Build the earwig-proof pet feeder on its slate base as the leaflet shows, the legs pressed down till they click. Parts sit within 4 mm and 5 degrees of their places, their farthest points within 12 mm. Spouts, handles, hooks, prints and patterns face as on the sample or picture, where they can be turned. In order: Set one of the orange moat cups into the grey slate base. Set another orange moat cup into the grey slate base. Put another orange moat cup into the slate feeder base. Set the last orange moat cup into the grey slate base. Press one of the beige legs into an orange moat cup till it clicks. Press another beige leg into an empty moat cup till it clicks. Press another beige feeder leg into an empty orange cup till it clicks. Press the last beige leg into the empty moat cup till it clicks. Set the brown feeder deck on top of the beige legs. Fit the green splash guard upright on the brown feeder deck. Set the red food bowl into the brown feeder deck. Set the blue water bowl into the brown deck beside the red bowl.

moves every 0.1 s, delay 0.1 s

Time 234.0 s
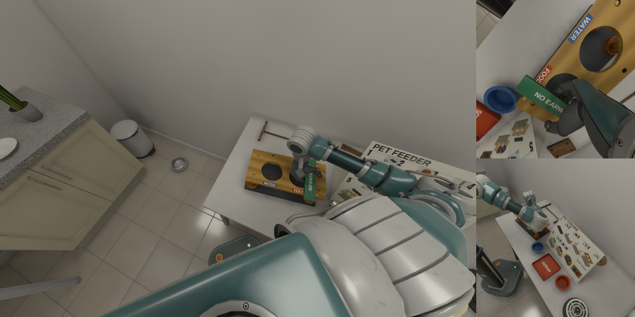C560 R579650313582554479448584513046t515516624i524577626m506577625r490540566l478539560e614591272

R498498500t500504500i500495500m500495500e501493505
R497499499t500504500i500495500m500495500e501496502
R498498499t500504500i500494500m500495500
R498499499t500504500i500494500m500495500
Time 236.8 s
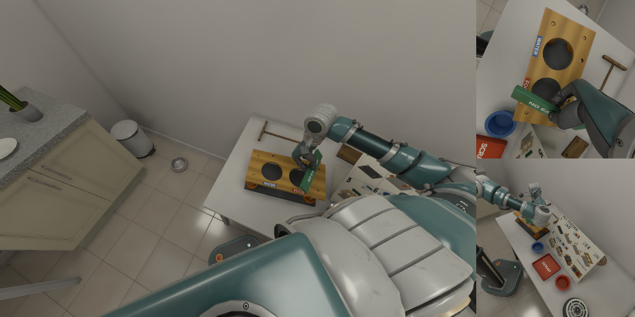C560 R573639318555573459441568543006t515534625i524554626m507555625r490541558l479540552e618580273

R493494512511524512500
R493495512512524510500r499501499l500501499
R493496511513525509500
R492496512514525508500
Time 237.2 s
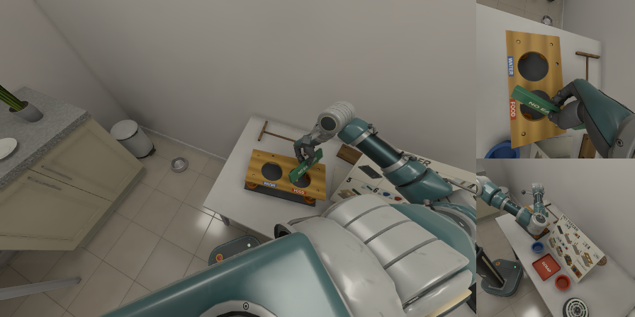C560 R569638324527586458451550571006t515534625i524554626m507555625r490542557l478542551e617588263

R491497511515524507500
R491497511516524506500
R491498510516524504500
R491498510516524503500
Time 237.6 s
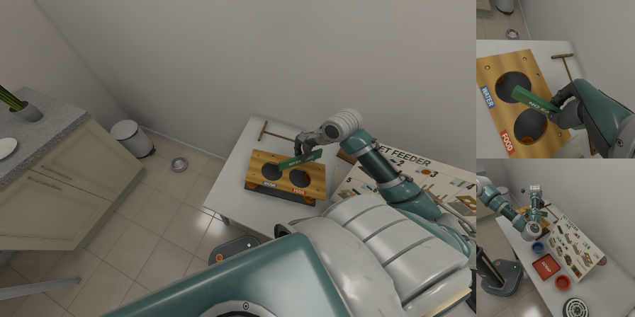C560 R565637329506596471476529592006t515534625i524554626m507555625r490542556l478542551e613599254

R489500510516524501500
R489502510516524500500
R489504510516524499500
R491507508514521498500
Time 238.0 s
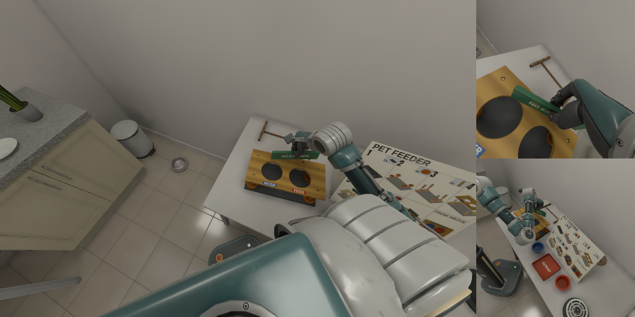C560 R561637334498600493508507599006t515534625i524554626m507555625r490542556l478542551e606608248

R493512504511516498500
R496513501507510498500
hold
hold
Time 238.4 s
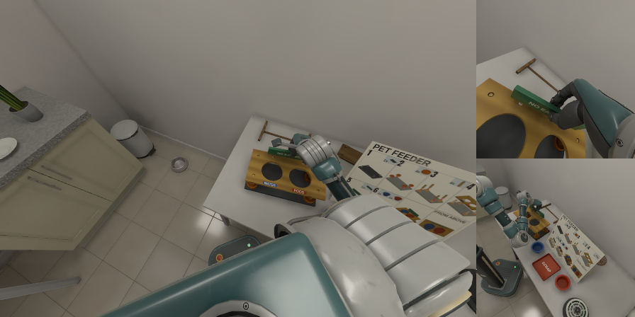C560 R560642337500600507528494596006t515534625i524554626m507555625r490542556l478542551e598617243

hold
hold
R499500499
R499501499500500501500
R500502499500501502500
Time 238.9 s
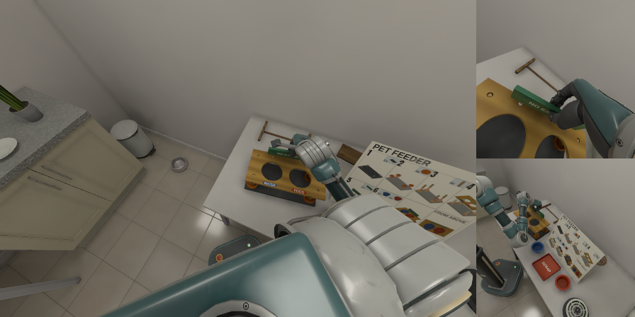C560 R560642337500600507528494596006t515534625i524554626m507555625r490542556l478542551e597617243

R500504499500501502500
R500505499
R499506499
R499506499t503519494r500501499
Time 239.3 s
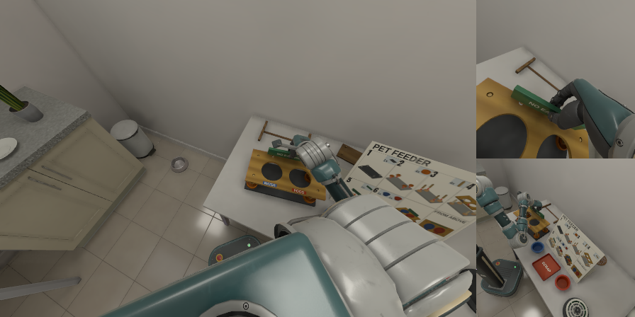C560 R560644337498600507529494596006t515534625i524554626m507555625r490542556l478542551e596618242

R499506499
R499506499
R499506499
hold
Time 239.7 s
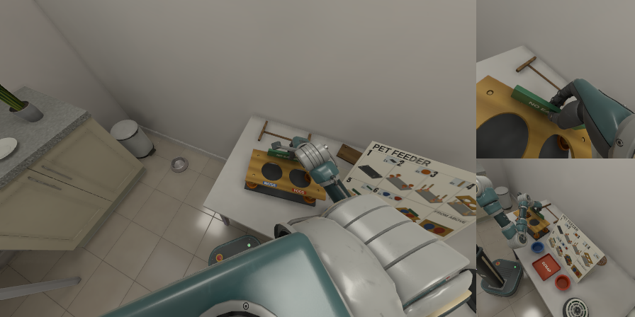C560 R560646337498600507529494596006t515534625i524554626m507555625r490543556l478542551e596618241

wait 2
R499501499t502510497i499495498m499496498
Rt500499500i500499500m500499500
R499502499i500501500m500501500
Rt500498500i500501500m500501500
Rt500498500i499502500m500502500
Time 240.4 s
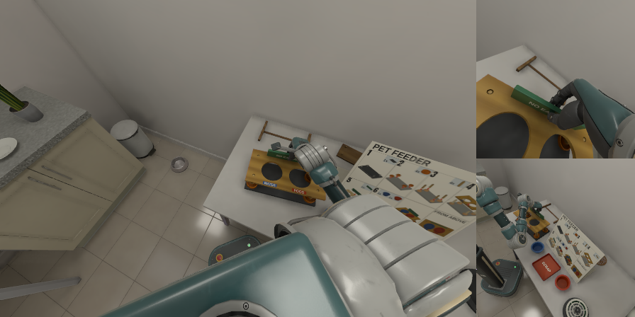C560 R560647337498600507529494596009t515532625i524556627m507557626r490543556l478542551e596618240

R499499500t500497500i499503500m500503500
R499496500t500493500i499514500m500509500r500499504l501498502
R499493500t500489500i500515500m500513500l500499503
R499488499t500485500i500515499m500517500r500498507l501498506
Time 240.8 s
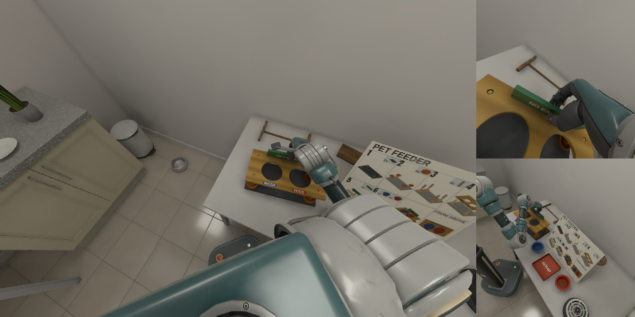C560 R560647337498600506529494596021t515527625i523564627m507563625r490542557l478541552e596618241

R499485499t500485500i501514499m500516500r500499504l500499504
R499488499t500491500
Rt500497500m499505500r500500502l500500502
Rr500500502
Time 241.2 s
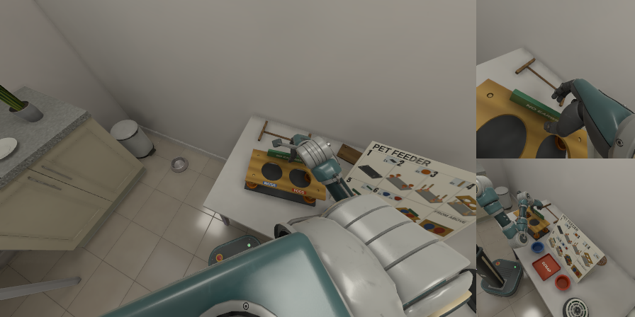C560 R560642337498600507529494596053t515512625i524580626m507580626r490541562l478540556e596618242

Rr500500502
Rr500500502l501500501
Rl501500501e492506497
R499500500e478516493
Rl500499501e465524491
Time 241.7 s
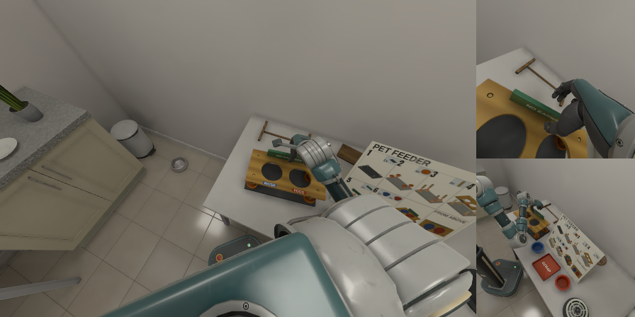C560 R560642337498600506529494596053t515513625i524581626m506581626r490541565l479540559e595618242

Re459525492
Re458524493
Re457521496
Re455519498
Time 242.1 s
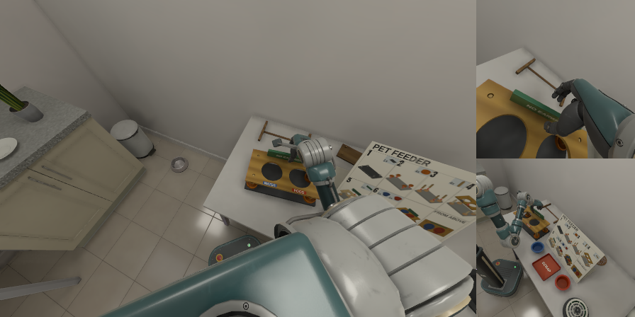C560 R560642337498600507529494596053t515513625i524581626m506581626r490541566l478539559e581628239

R499499500e454516500
Re465511501
hold
R500500499
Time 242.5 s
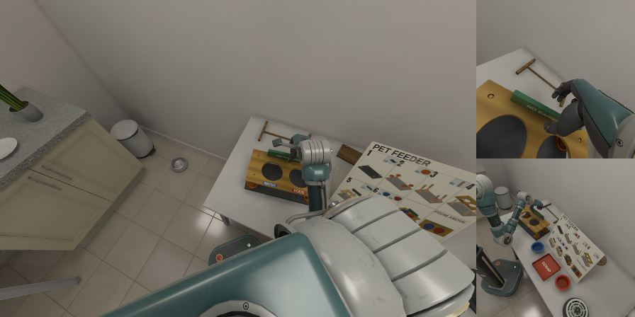C560 R560642337498600507529494596053t515513625i524581626m506581626r490541566l478539559e564634238

hold
hold
hold
R499490498t500503500i500497500m500496500e511498505
R503481496500499500500t500505500i500495500m500495500
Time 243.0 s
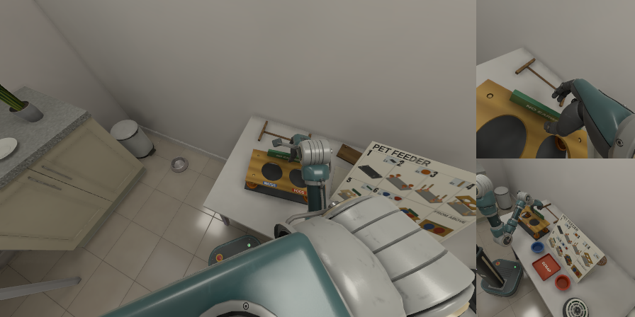C560 R560642337498600506529494596053t515513625i524581626m506581626r490541566l478539559e563635238

R517478490499497501500i500495500m500495500
R530483482497495501500t500501500i500499500m500499500
R542490474495493501500t500505499i499496499m500497499
R547496470495491501500t500502500i500498500m500499500
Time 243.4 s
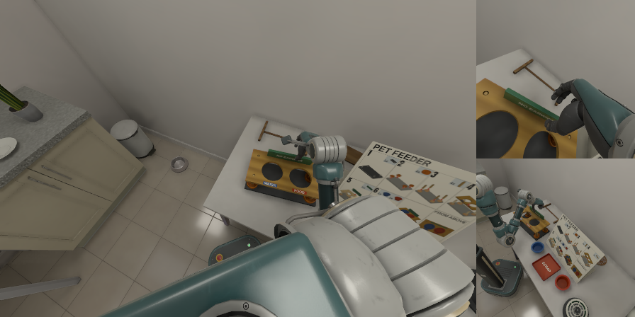C560 R566635333497600505526496597044t515517625i524576626m506576626r490541566l478539559e571632239

R549501468495491501500t500505499i500496499m500497499
R549503468495491500500t500501500i501500500m501500500
R548505468495491500500t500499500i500501500
R547507468494491500500t500499500i500501500m500501500
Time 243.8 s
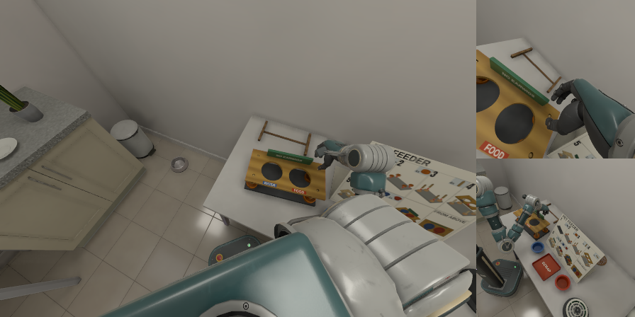C560 R585635321496600497513504599038t515521624i524573625m506574625r490541566l478539559e581625228

R546508467494491500500t500499500
R546509466494491499500e513483479
R546510466495491499500e511483482
R545511466495491499500e512483485
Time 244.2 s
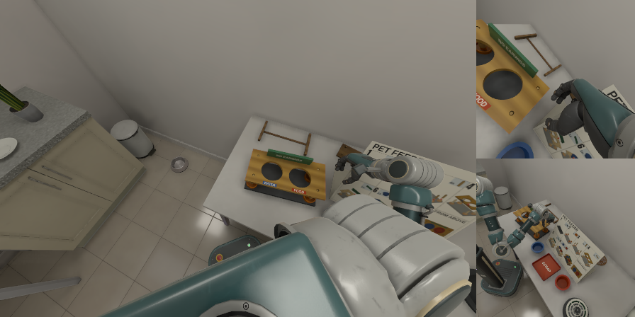C560 R604638308497599489500511599040t515520624i524574625m506574625r490541566l478539559e587618217

R545511467494490499500e513482487
R544511466494490498500
R544512466494491498500
R544512466494491498500
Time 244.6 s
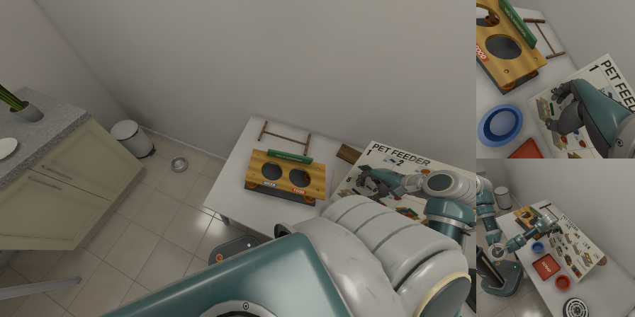C560 R623642295500598481487519597040t515520624i524574625m506574625r490541566l478539559e592611212

R544512466495491498500
R543512466495491498500
R543513466494491497500
R543512466494490497500
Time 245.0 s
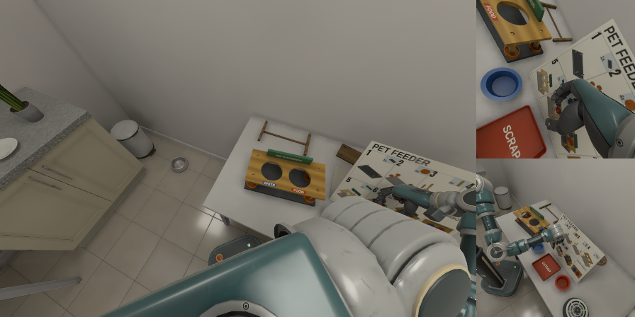C560 R641647281504597475476526594040t515520624i524574625m506574625r490541566l478539559e597604209

R543512466495490497500e516487508
R543512466495491497500e515491512
R542514467495491496500e516491515
R541515467495491496500
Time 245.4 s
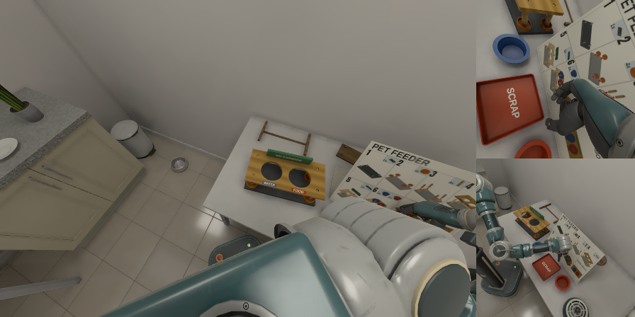C560 R659652267511594469465533588040t515519624i524574625m506574625r490541566l478539559e602599212

R536519470495491497500
R529522476496493497500
R516523486497495498500
R505521495
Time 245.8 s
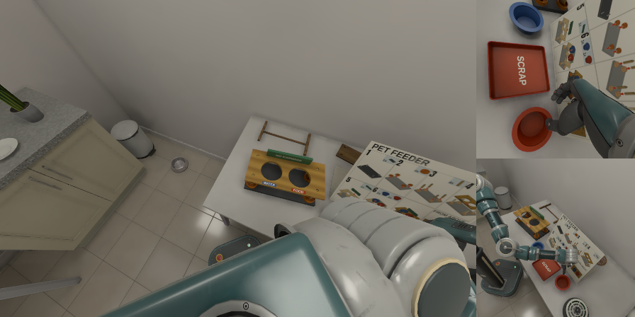C560 R675660256518592465456539581040t515519624i524574625m506574625r490541566l478539559e608595218

R499513500
hold
hold
hold
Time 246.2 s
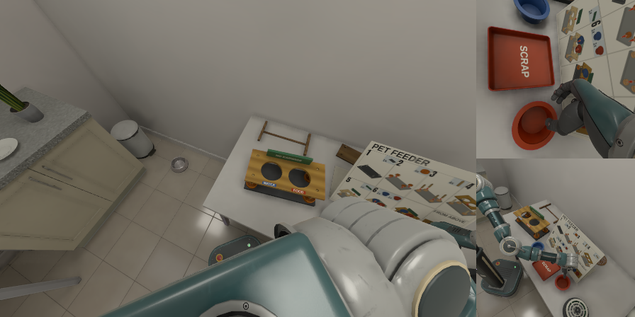C560 R677665254520591464455541580040t515519624i524574625m506574625r490541566l478539559e609596220

R498499500
hold
R497499501
hold
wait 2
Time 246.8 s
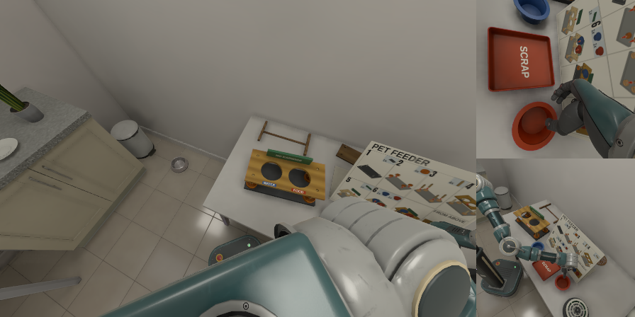C560 R676665254520591464455541580040t515519624i524574625m506574625r490541566l478539559e609596220

R498507501t500505500i500496500m500496500
R498515500499500499500
R498518500t500505500i500496500m500496500
R499514500t500504500i500496500m500496500
R499510500t500504500i500496500m500496500
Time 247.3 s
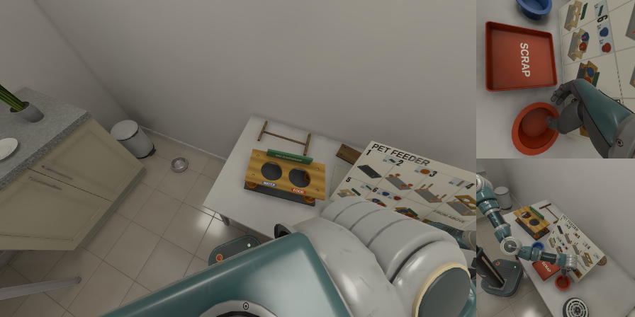C560 R676670254520591464456542579031t515524624i524570625m506571625r490541566l478539559e608598222

R498507500t500504500i500496500m500496500
R498503500t500504500i500496500m500496500
R499500498t500504500i500496500m500496500
R500499497t500504500i500496500m500496500
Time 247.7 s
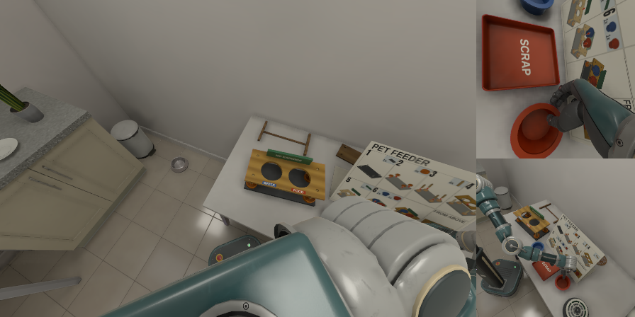C560 R676674254520591464455542579022t515528624i524565625m506566625r490541566l478539559e608599223

R500499498t500504500i500496500m500496500
R500499499t500504500i500496500m500496500
R499499499t500504500i500496500m500496500
Rt500504500i500496500m500496500
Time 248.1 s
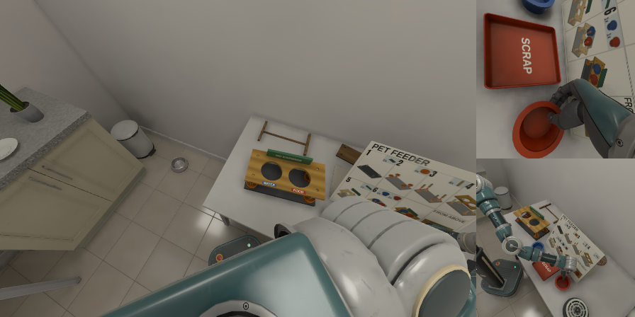C560 R677674253520591464456542579013t515533624i524561625m506561625r490541566l478539559e608599224

R498499500t500505500i500496500m500496500
Rt500505500i500496500m500496500
Rt500505500i500495500m500496500
Ri500498500m500496500
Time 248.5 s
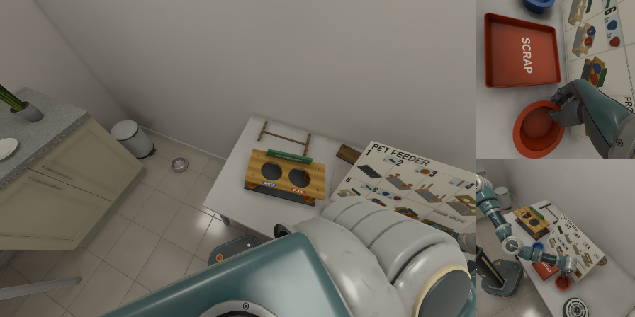C560 R677674253520591464456542579003t515538625i524556625m506556625r490541566l478539559e608598223

Rt500500499i499500500m500496501
Rt500506498i499497499m500500499
Rt501512496i498494498m500498498r500500498l501501498
Rt501513496r500500497
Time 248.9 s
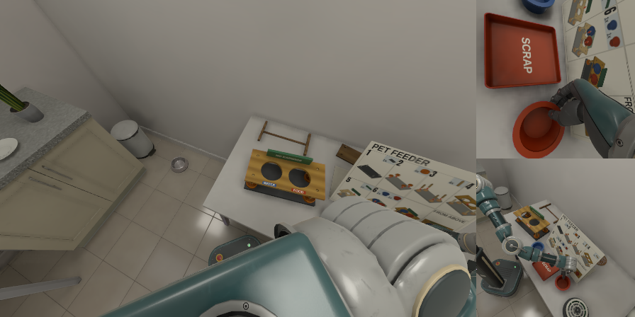C560 R677674253520591464456542579001t515538625i524556626m506553626r490541566l478539559e608598223

Ri499494498m500497499l501501497
Rt501510497m500496498r500500497
Rr500500497l500500498
Rl500500498
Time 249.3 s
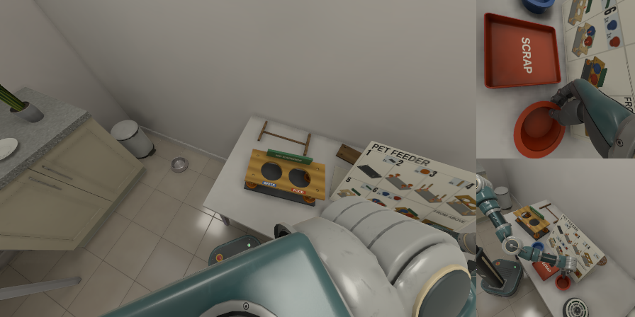C560 R677674253520591464456542579000t515540624i524555626m506554625r490541563l479540557e608598223

Rr500500497l500500498
hold
Rr500501497l500501498
R498498500
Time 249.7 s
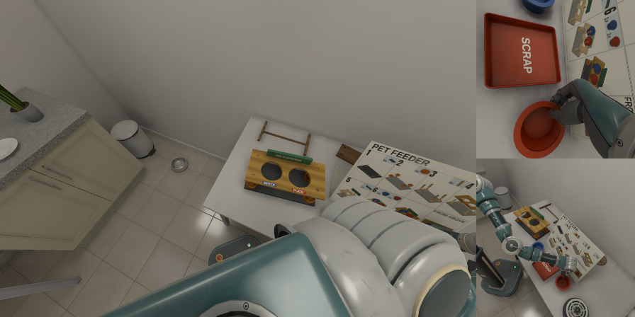C560 R677674253520591464456542579000t515540625i524555626m507553625r490541559l479540554e608598223

R498489500
R497479501r500501498l500501498
R493468506
R487462513
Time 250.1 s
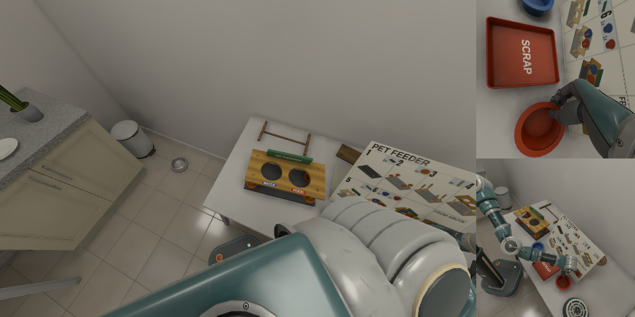C560 R677670253520591464455542579000t515540625i524554626m507554625r490542557l478541552e608597221

R478462524t501512496m499495498r499501499
R469468532t501514495i498494497m499495497e492510496
R463474538t502515494i498493497m499494497e490516502
R461478540501499501500r500501500
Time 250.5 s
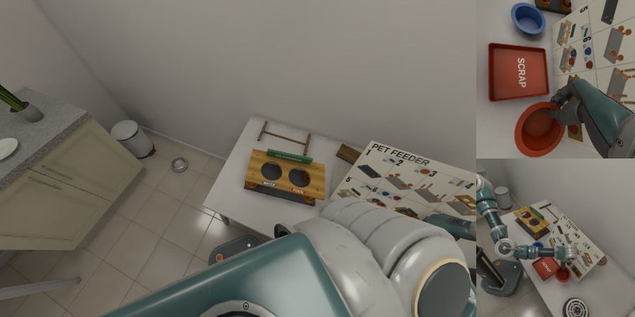C560 R669656261521591464456542579000t515540625i524554625m506554625r490543556l478542551e606597216

R460480540501494501500
R459482538501488501500t502514495
R456483537501484501500
R454484535501483501500
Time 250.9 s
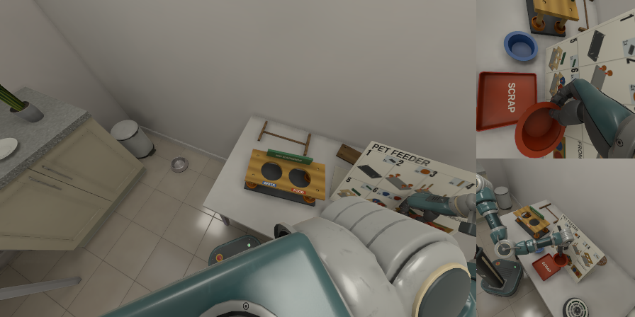C560 R654648276523591466449541576000t515541624i524554625m506554625r490543556l478542551e604601216

R452485533501483501500
R451487531501482501500e506498507
R450488529501482502500e507497508
R449489527501482502500
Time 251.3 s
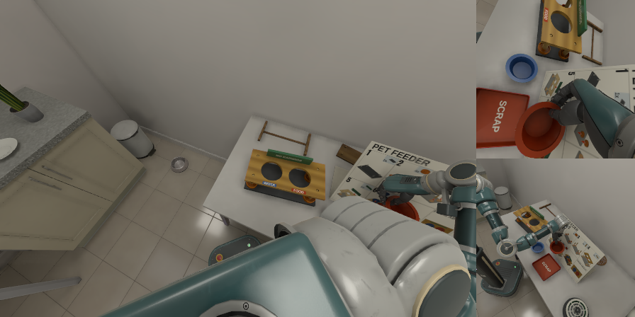C560 R636642289530592474432540562000t515541624i524554625m506554625r490543556l478542551e604601218

R447490525501483502500
R446492524501483501500
R445492522501482501500
R444493520501482502500
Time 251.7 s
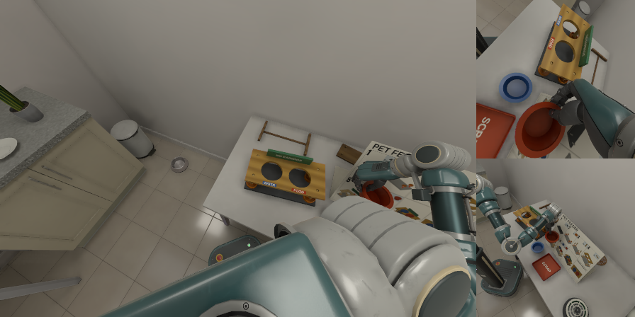C560 R615639299534593482419538544000t515541624i524554625m506554625r490543556l478542551e606601223

R444494519501482502500
R444495518501483502500
R444494518501486502500
R444495518500490502500
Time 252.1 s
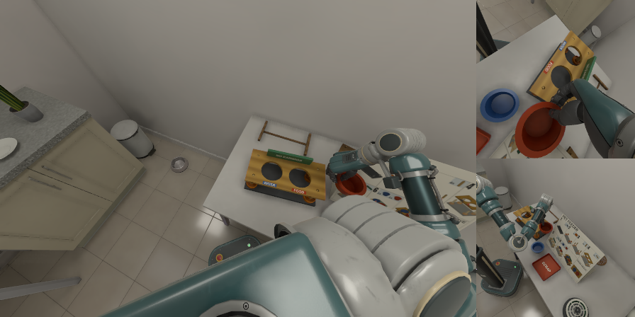C560 R594636307535593492409536523000t515541624i524554625m506554625r490543556l478542551e609602231

R444496518500495501500
R445498518
R449501516
R457506513
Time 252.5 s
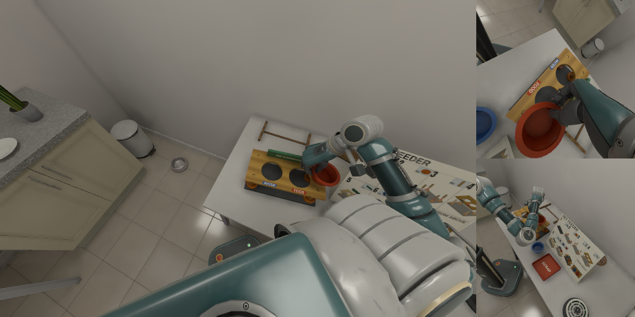C560 R572635314535594495407535514000t515541624i524554625m506554625r490543556l478542551e611602246

R472513509
R487517504
R496513500
Rt502512496i499495498
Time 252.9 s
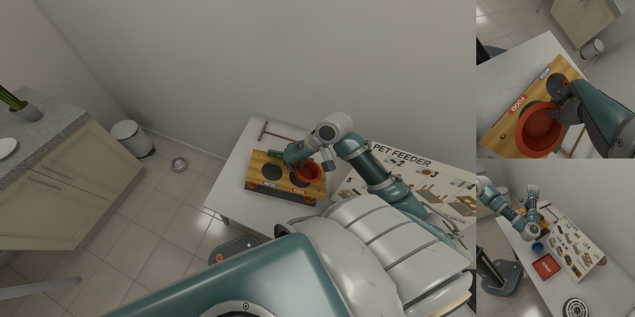C560 R560640317535594495407535514000t515541624i524554625m506554625r490543556l478542551e610603255

Rt502510497i499496499m500495498
hold
hold
hold
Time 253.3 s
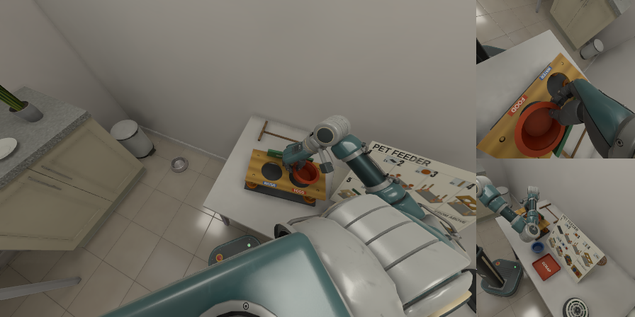C560 R560641317534594495407534515000t515541625i524555625m506554625r490543556l478542551e610604254

R500500499
hold
R500500498
hold
hold
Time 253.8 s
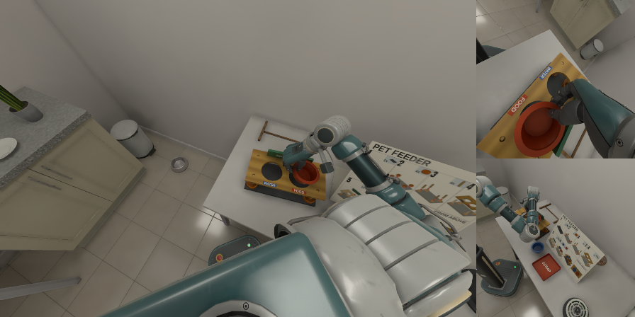C560 R560641317534594495407534515000t515540625i524555626m506554625r490543556l478542551e610604254

hold
R499504499502499500500
R499509498504499501500
R498513497504499501500
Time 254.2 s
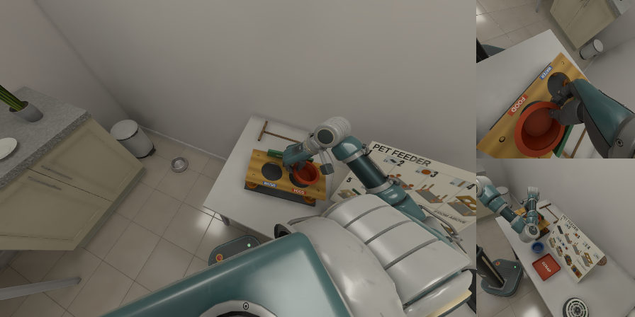C560 R560642317534594497407534514000t515540625i524555626m506554625r490543556l478542551e610604253

R498515498
R498516499
R497515500501500500500
R497512500
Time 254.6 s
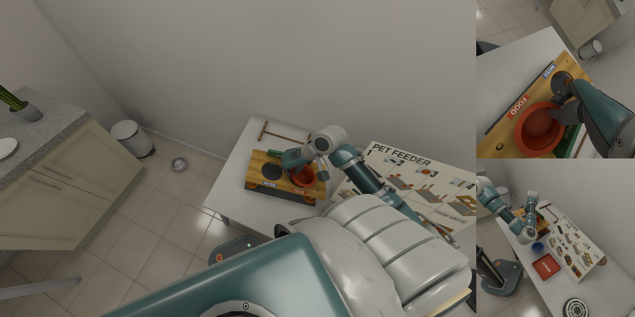C560 R559648317533594500407533515000t515540625i524555626m506554625r490543556l478542551e608606249

R497508499
R498504499
hold
Rt502512496m499494497
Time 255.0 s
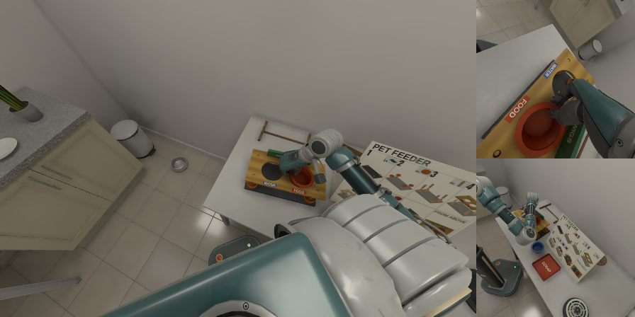C560 R559651317533595500407532515000t515540625i524553625m506554625r490543556l478542551e608607248

Rt502514495i499496499
Rt502515494m499493496
Rt501508497i500498499m500497498
R499500500t501500500i500500499m501500500
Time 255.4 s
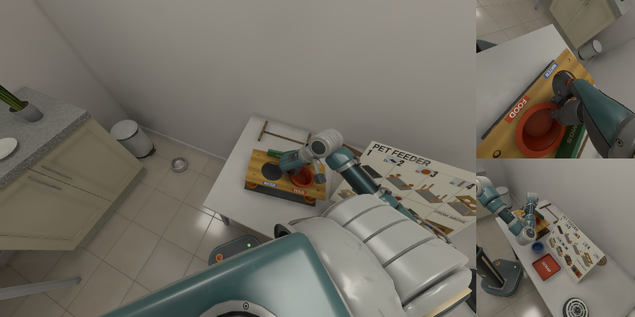C560 R559651317533595500407532515000t515540625i523553625m506553624r490543556l478542551e608607248

R498499500t500499500i500501500m501501500
R497498500t500498500i500502500m500502500
R496497500i500503500m500503500
R495496500t500498499i500504500m500504500
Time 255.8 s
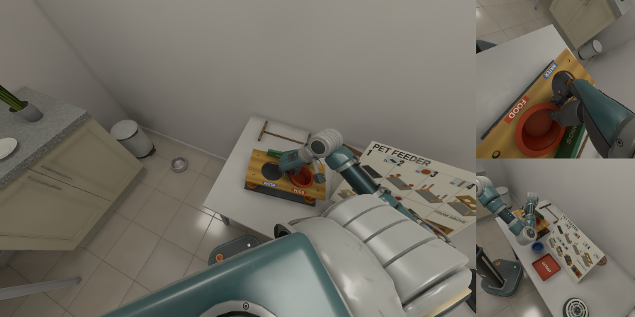C560 R558651317533595500407532515002t515537625i524554625m506555624r490543556l478542551e607607249

R496496500t500492500i500509501m500509501r500498503l500499503
R496496500t500487500i500513501m500513501r500499503
R499491499t500484500i500516500m500516500r500498507l501498506
R503483498500501500500i500512500m500511500r500500504l501499503e502498500
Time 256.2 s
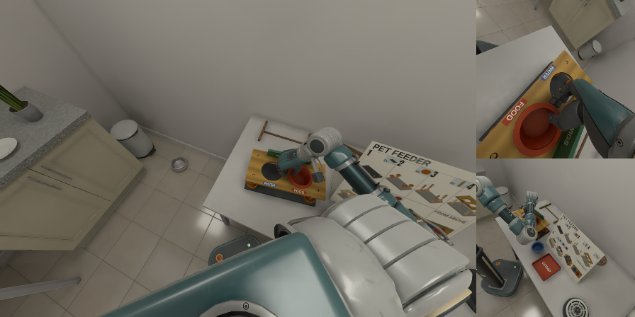C560 R557649317533595500407532515022t515528625i524566626m506566625r490542559l478541554e607607250

R513481495500505499500i500506500r500500502l500500503e502497491
R523486490499512499500r500500502l500500502
R531493486498518499500
R534500484498520499500r500500502
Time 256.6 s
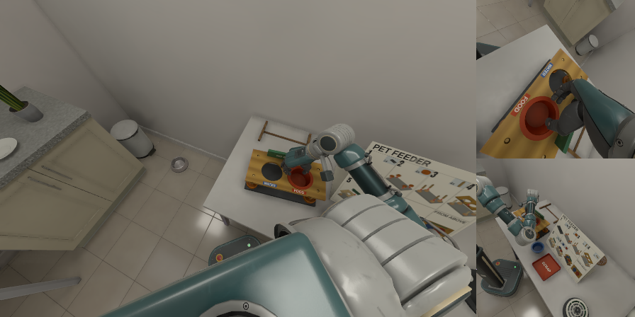C560 R563643315533594496409533525040t515520624i524574626m506574625r490541563l478540558e608606247

R534504484498521498500r500500502l501500501
R533506483498521498500
R532506483498521498500
R532506481499520498500r500499501l500499501
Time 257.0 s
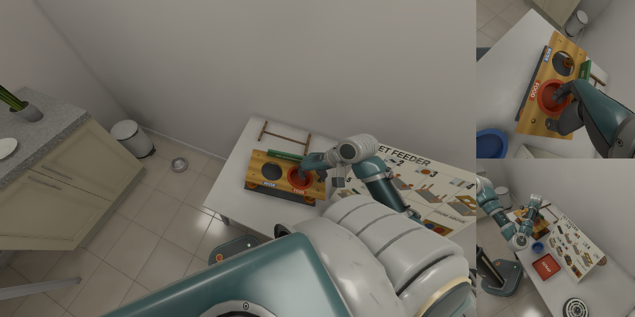C560 R577645308532593484420535549040t515519624i524574626m506574625r490541565l479540559e606606233

R531506480499520499500
R530506478498520499500
R529507477498520499500
R528508476498520499500
